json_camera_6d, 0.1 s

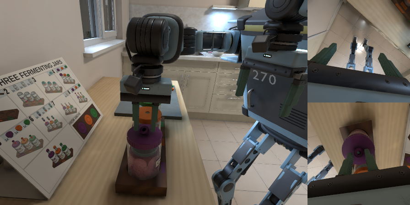R -22 58 422, -6 91 41, -100 -6 0, 31. L 259 -5 411, -5 91 41, -37 -40 84, 110. Base. Camera 396, 5 -91 -41
{"right": {"position": [-0.022, 0.058, 0.422], "rotation": [-0.024, 0.405, -0.914, -0.998, -0.061, -0.001], "gripper": 0.031}, "left": {"position": [0.259, -0.005, 0.411], "rotation": [-0.927, 0.110, -0.359, -0.372, -0.401, 0.837], "gripper": 0.110}, "base": [0.000, 0.000, 0.000]}

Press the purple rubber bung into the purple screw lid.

{"right": {"position": [-0.022, 0.050, 0.419], "rotation": [-0.024, 0.405, -0.914, -0.998, -0.064, -0.002], "gripper": 0.031}, "left": {"position": [0.259, -0.005, 0.411], "rotation": [-0.927, 0.110, -0.359, -0.372, -0.402, 0.837], "gripper": 0.110}, "base": [0.000, 0.000, 0.000]}
